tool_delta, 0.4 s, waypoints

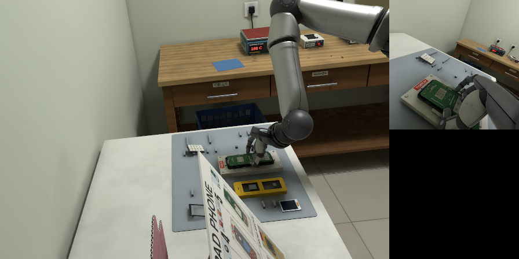R 95 573 809, -48 88 -4, -7 1 100, 27, tips 13 13 91, 13 67 91, 6 38 53, -8 36 47. Base. Camera 1418, -5 50 87, 100 9 0

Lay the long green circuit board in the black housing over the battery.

R500500500500500500505t499497500i500502500m500500500r500499501 B500500500
